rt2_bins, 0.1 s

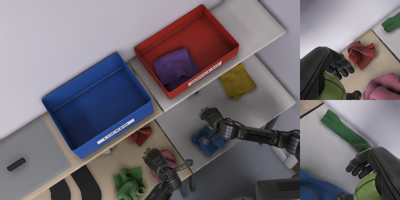R 525 -95 65, 11 0 -99, 99 -2 11, 42, tips 15 18 124, 21 75 125, 4 75 125, -13 76 122, -27 78 109. L 495 195 143, 21 1 -98, -98 1 -21, 36, tips 15 -21 124, 21 -72 125, 4 -73 125, -12 -73 121, -28 -75 109. Base. Camera 51 321 1932, 36 -13 -92, -55 -83 -10

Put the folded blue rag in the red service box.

0 126 119 133 128 129 128 143 128 128 128 128 128 128 128 128 128 128 128 128 128 128 128 128 128 128 128 128 128 158 128 128 128 128 128 128 128 128 128 128 128 128 128 128 128 128 128 128
